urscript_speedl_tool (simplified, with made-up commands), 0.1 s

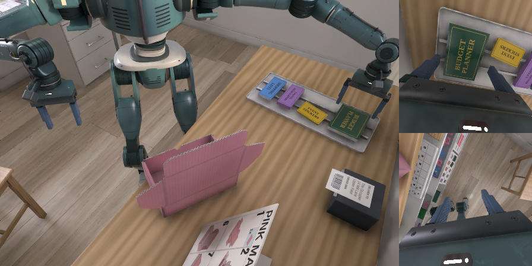R -393 585 559, 4 98 -20, -98 0 -18, 70. L 543 657 702, -9 99 -12, -79 0 61, 110. Base. Camera 744, 0 75 66, 100 0 0

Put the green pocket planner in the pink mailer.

right: speedl(in_tool([0.000, 0.000, 0.000, 0.00, 0.00, 0.00]), a=5)
right: rq_move(93)
left: speedl(in_tool([0.000, 0.000, 0.000, 0.00, 0.00, 0.00]), a=5)
left: rq_move(1)
set_base([0.000, 0.000, 0.00])
